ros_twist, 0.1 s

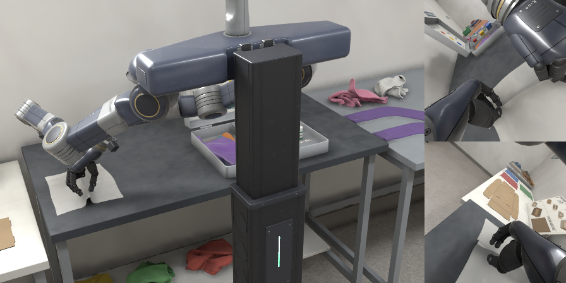R 353 371 37, 0 0 -100, 5 100 0, 19, tips 15 30 124, 24 64 126, 6 64 125, -10 41 63, -21 39 59. L 514 359 43, 0 -1 -100, 6 100 -1, 0, tips 17 -40 123, 23 -52 124, 3 -46 124, -10 -43 56, -22 -42 51. Base. Camera -1145 629 924, 81 -38 -45, -44 -90 -3

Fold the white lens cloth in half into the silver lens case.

right_twist: {linear: {x: -0.005, y: -0.003, z: -0.018}, angular: {x: 0.00, y: 0.00, z: 0.00}}
right_gripper: {position: 0.028}
right_thumb: {thumb_x: 0.000, thumb_y: 0.000, thumb_z: 0.000}
right_index: {index_x: 0.000, index_y: 0.000, index_z: 0.000}
right_middle: {middle_x: 0.000, middle_y: 0.000, middle_z: 0.000}
right_ring: {ring_x: 0.000, ring_y: 0.010, ring_z: -0.008}
right_little: {little_x: -0.003, little_y: 0.009, little_z: 0.006}
left_twist: {linear: {x: 0.005, y: 0.000, z: 0.010}, angular: {x: 0.00, y: 0.00, z: 0.00}}
left_gripper: {position: 0.000}
left_thumb: {thumb_x: 0.000, thumb_y: 0.000, thumb_z: 0.000}
left_index: {index_x: 0.000, index_y: 0.000, index_z: 0.000}
left_middle: {middle_x: 0.000, middle_y: 0.000, middle_z: 0.000}
left_ring: {ring_x: 0.000, ring_y: 0.000, ring_z: 0.000}
left_little: {little_x: 0.000, little_y: 0.000, little_z: 0.000}
cmd_vel: {linear: {x: 0.000, y: 0.000}, angular: {z: 0.00}}
